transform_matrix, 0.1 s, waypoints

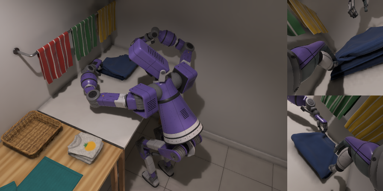R 583 -203 992, 17 7 -98, 72 67 17, 50, tips 15 14 124, 21 79 125, 4 79 125, -13 79 122. L 702 80 880, 31 -48 -82, -44 69 -57, 0, tips 16 -45 121, 16 -61 126, 4 -56 124, -13 -52 122. Base. Camera -624 902 2032, 51 -52 -69, -67 -74 5
right matrix: -0.675 0.719 0.166 0.583 0.735 0.675 0.068 -0.203 -0.063 0.168 -0.984 0.992; gripper: 0.050; thumb: 0.015 0.014 0.124; index: 0.021 0.079 0.125; middle: 0.004 0.079 0.125; ring: -0.013 0.079 0.122
left matrix: -0.841 -0.445 0.308 0.702 -0.541 0.689 -0.483 0.080 0.003 -0.573 -0.820 0.880; gripper: 0.000; thumb: 0.016 -0.045 0.121; index: 0.016 -0.061 0.126; middle: 0.004 -0.056 0.124; ring: -0.013 -0.052 0.122
base: 0.000 0.000 0.000

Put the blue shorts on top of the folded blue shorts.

right matrix: -0.674 0.719 0.172 0.583 0.736 0.673 0.070 -0.203 -0.065 0.174 -0.983 0.993; gripper: 0.049; thumb: 0.015 0.015 0.124; ring: -0.013 0.080 0.122
left matrix: -0.854 -0.428 0.297 0.706 -0.521 0.699 -0.491 0.081 0.003 -0.573 -0.819 0.880; thumb: 0.019 -0.069 0.107; index: 0.020 -0.037 0.116; middle: 0.005 -0.050 0.121
base: -0.001 0.000 0.000
